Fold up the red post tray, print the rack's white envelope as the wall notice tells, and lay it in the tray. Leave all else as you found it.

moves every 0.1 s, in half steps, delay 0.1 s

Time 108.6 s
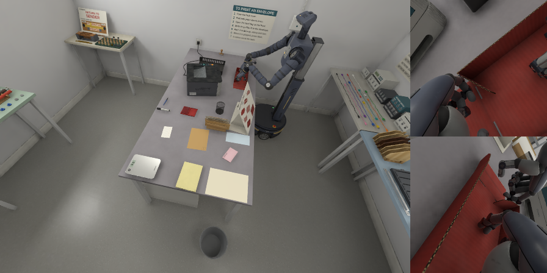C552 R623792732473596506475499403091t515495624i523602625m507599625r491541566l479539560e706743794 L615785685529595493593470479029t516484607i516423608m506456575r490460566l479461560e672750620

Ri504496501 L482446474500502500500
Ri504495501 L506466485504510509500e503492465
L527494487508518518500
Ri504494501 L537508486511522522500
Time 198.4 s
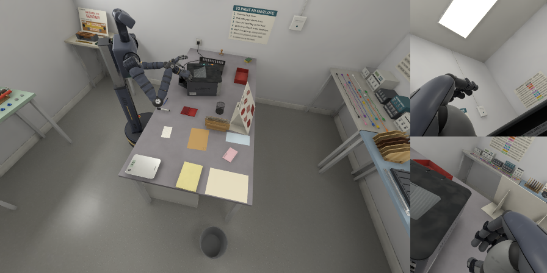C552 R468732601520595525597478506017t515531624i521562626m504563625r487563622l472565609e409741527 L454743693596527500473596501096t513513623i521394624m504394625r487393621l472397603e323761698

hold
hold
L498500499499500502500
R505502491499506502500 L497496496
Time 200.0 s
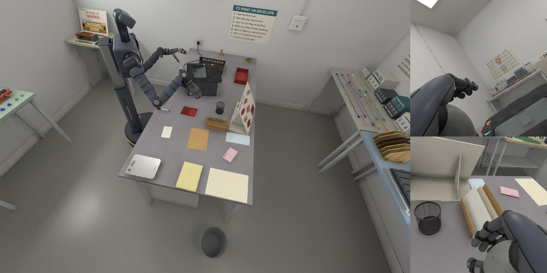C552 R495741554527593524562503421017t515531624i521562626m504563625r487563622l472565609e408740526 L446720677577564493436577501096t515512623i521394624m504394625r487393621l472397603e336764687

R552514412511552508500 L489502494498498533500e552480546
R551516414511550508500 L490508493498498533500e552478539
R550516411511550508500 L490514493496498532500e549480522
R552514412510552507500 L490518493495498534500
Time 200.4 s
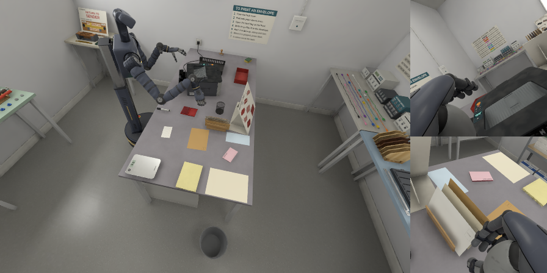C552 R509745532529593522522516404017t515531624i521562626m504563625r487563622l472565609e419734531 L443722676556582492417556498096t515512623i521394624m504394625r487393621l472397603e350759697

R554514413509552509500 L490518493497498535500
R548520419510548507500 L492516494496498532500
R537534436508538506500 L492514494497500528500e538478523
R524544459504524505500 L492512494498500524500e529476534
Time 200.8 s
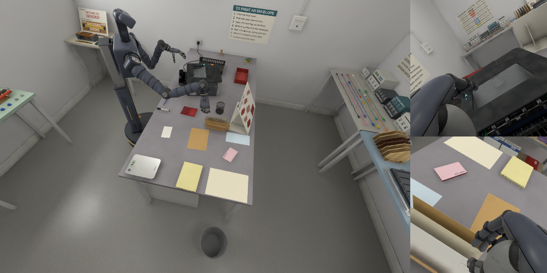C552 R519751514529594519486524404017t515531624i521562626m504563625r487563622l472565609e430721536 L440726674535593490406535495096t515512623i521394624m504394625r487393621l472397603e360755699

R511546483 L494508499499498518500
R502538496498502499500 L496506498499498511500
R498520499 L499504497499500506500
R500504500
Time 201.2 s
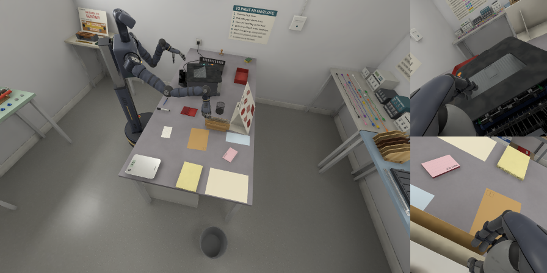C552 R520758512529594518481524405017t515531624i521562626m504563625r487563622l472565609e431720537 L439728673527596490404526494096t515512623i521394624m504394625r487393621l472397603e363753701

L499498502
hold
hold
hold
L501500498
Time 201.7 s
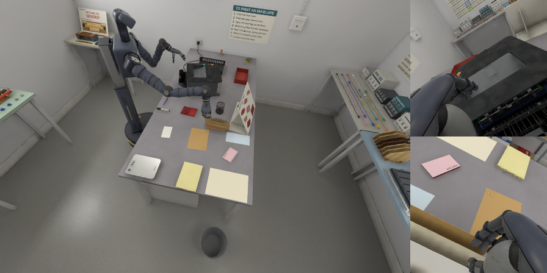C552 R520758512530594518481524405017t515531624i521562626m504563625r487563622l472565609e431721537 L439728673526596489403526494096t515512623i521394624m504394625r487393621l472397603e363753701

hold
L502500501
hold
hold
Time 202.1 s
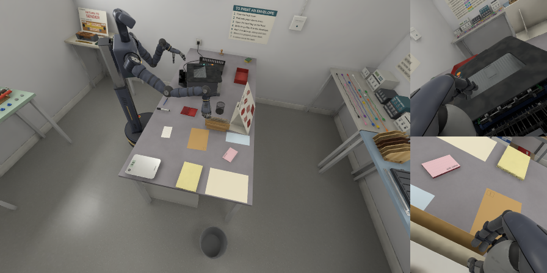C552 R520758512530594518481524405017t515531624i521562626m504563625r487563622l472565609e431721537 L440728673526596489403526494096t515512623i521394624m504394625r487393621l472397603e363753701

R504516514
R506532526501502498500
R507542529
R506542526
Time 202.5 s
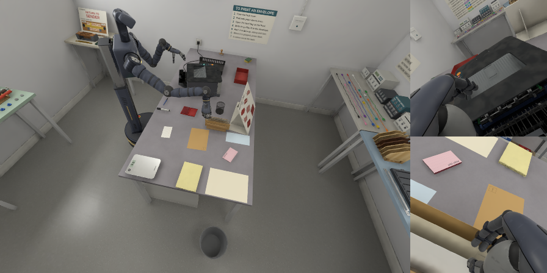C552 R521764517530594518481525405017t515531624i521562626m504563625r487563622l472565609e431722540 L440728673526596489404526494096t515512623i521394624m504394625r487393621l472397603e363753701

R505534521
R503526515
R501518510
R501510507
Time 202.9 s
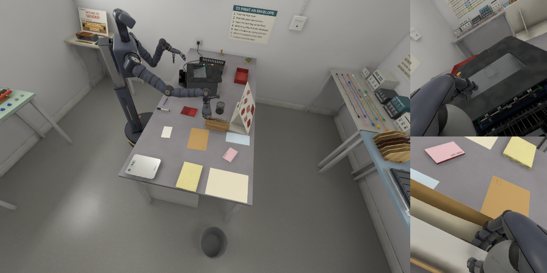C552 R522771520530594518481524405017t515531624i521562626m504563625r487563622l472565609e432723543 L440728673526596489404526494096t515512623i521394624m504394625r487393621l472397603e363753701

R502502513
R504494518
R503490520
R503490520
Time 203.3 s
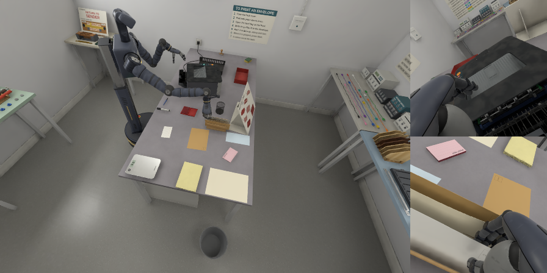C552 R523770523531594518481524405017t515531624i521562626m504563625r487563622l472565609e432723544 L440728673526596489404526494096t515512623i521394624m504394625r487393621l472397603e363753701

R503494515
R502498508
hold
hold
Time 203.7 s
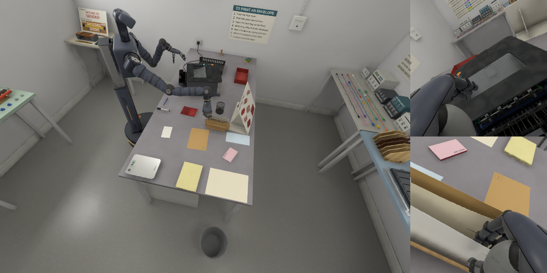C552 R523769526530594518481524405017t515531624i521562626m504563625r487563622l472565609e433723546 L440728673526596489404526494096t515512623i521394624m504394625r487393621l472397603e363753701

Rt500502500i500498500m500498500r500497500l500498500
Rt500505500i500494500m500495500r500494500l500494500
Rm500495500r500494500
Rt500504500i500494500m500494500r500494499l501494500
Rt500504500i500494500m500494500r500494499l501494500
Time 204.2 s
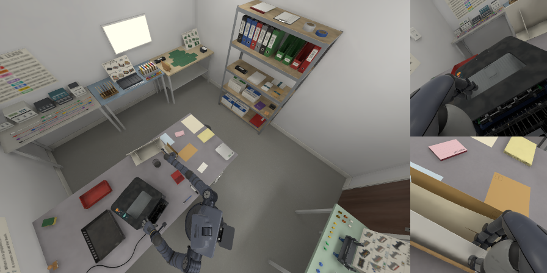C560 R418899407465594502569525568006t515536624i521556626m504557626r487557622l472559609e482853340 L404857238484596523583526451096t515512623i521394624m504394625r487393621l472397603e452882173

Rt500504500i500494500m500494500r500494500l500494500
Rt500504500i500493499m500494500r500495500l500494500
Rt500505500i500494498m500494499r500495500l500494500
Rt500506500m500495499r500496500
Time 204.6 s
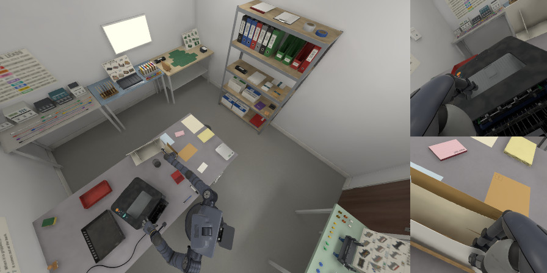C560 R418899407465594502569524568000t515538625i521551626m504550626r487550622l472551610e482853340 L404857238484596523583526451096t515512623i521394624m504394625r487393621l472397603e452882173

Ri500498499m500498499
Rt501506498i499496499m500497499
hold
R500496500
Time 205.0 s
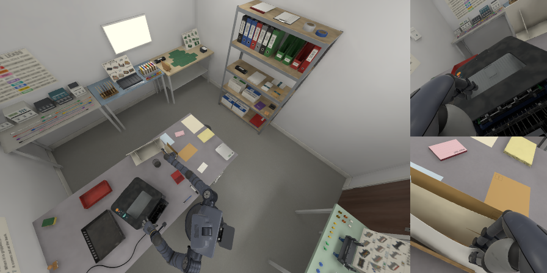C560 R418899407465594502569524568000t514539625i521551626m503549626r487547622l472549610e482853340 L404857238484596523583526451096t515512623i521394624m504394625r487393621l472397603e452882173

R502490502
R504478504
R507464505t501507498
R509448509
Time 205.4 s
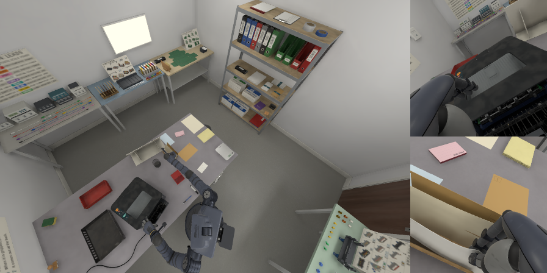C560 R419896408465594502569524568000t514538625i521550626m503549626r487547622l472549610e482852340 L404857238484596523583526451096t515512623i521394624m504394625r487393621l472397603e452882173

R513434511
R515426512
R515424512
R511422511
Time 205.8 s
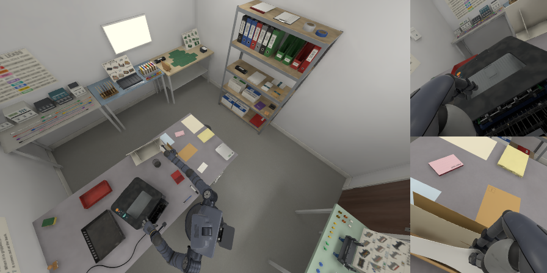C560 R421881411465593502569524568000t514538625i521550626m503549626r487547622l472549610e483849343 L404857238484596523583526451096t515512623i521394624m504394625r487393621l472397603e452882173

R507422507
R504426504e496462519
R502436502e495466515
R502454500
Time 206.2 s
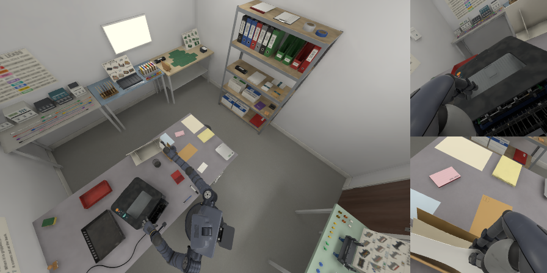C560 R423864412465594502569524568000t514538625i521550626m503549626r487547622l472549610e482842347 L404857238484596523583526451096t515512623i521394624m504394625r487393621l472397603e452882173

R500478500
hold
hold
hold
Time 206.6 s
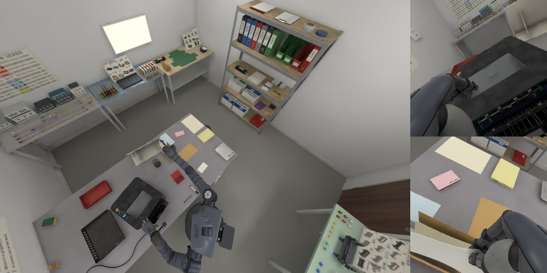C560 R423860412465594502569524568000t514538625i521550626m503549626r487547622l472549610e481839347 L404857238484596523583526451096t515512623i521394624m504394625r487393621l472397603e452882173

hold
R498492480506490501500 L500496496
R496484458512480501500 L497494490
R496476440518470502500 L493490487500498502500
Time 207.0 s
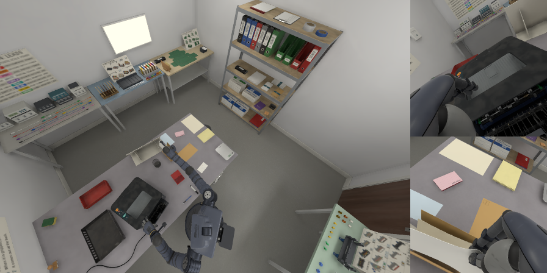C560 R422858408464593504564521574000t514538625i521550626m503549626r487547622l472549610e484844347 L404857237484596523583526451096t515512623i521394624m504394625r487393621l472397603e451882173

R492470424523464504500 L492488485
R491470416524460503500 L492486483500498502500
R491470416524460503500 L490486483
R492472418524460502500 L490488485500498502500
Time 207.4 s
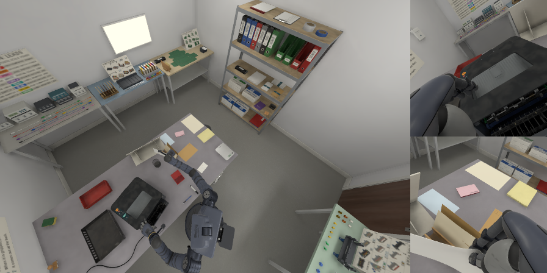C560 R421852393460591510543509590000t514538625i521550626m503549626r487547622l472549610e490853346 L402854234483596523583527452096t515512623i521394624m504394625r487393621l472397603e450881172

R492472418524460502500e532524501 L490488485
R492472418524460503500i500496499e532518503 L490488483500498502500
R492474418524460503500 L490490481500498502500
R492476418524460503500 L490494481502498502500
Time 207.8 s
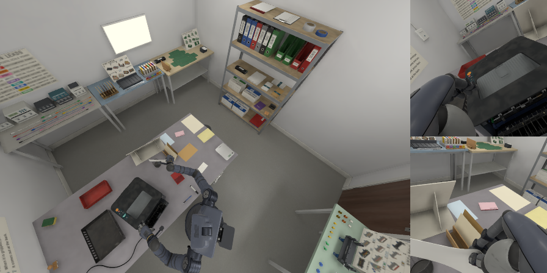C560 R419846375454588514514491599000t514538625i521550625m503549626r487547622l472549610e497860345 L400852231481595523584528453096t515512623i521394624m504394625r487393621l472397603e449880170

R492478418524460503500 L488496481502498502500
R492482418524460503500 L488498481500498502500
R492482420524460503500e523506506 L490502481500498502500
R494482422524460503500e521502508 L490504481500498502500
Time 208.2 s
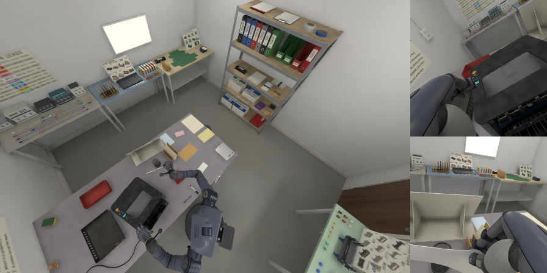C560 R417841357447584516484472595000t514538625i521549625m503549626r487547622l472549610e502863345 L397851227480595524584529454096t515512623i521394624m504394625r487393621l472397603e449880167

R494484420524460503500e517500504 L490504481500498502500
R492484420524460503500e515500505 L488504481500496502500
R492482420524460503500e511498505 L488504479
R492484420523460504500e507496505 L488506481500498502500
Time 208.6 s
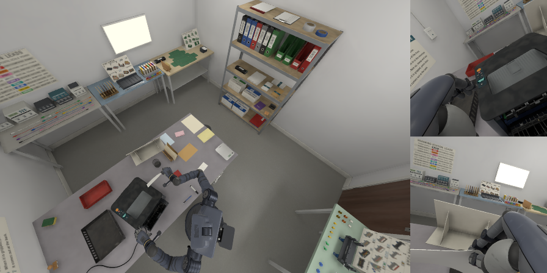C560 R415837339441579515459454579000t514538625i521549625m503549626r487547622l472549610e506863346 L395852222478595524585531456096t515512623i521394624m504394625r487393621l472397603e451880164

R492484420523460504500e505494506 L490506481500498504500
R492482420524460503500e501492506 L490506481
R492482420524460503500 L490504481502498502500
R492484422524460503500 L488506481
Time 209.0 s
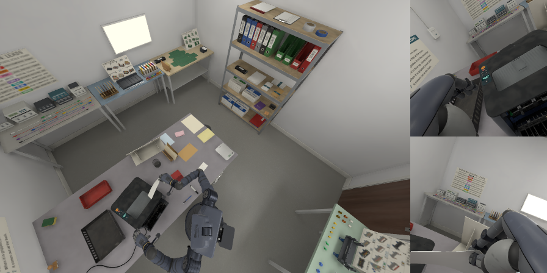C560 R413833319434575510438439549000t514538625i521549625m503549626r487547622l472549610e506862348 L392853217476594524584533458096t515512623i521394624m504394625r487393621l472397603e454881160

R492484424524460503500 L488506481500498502500
R493484430523464504500 L490504483500496502500
R494486438518470502500 L493504487
R495490452514476501500 L493504489
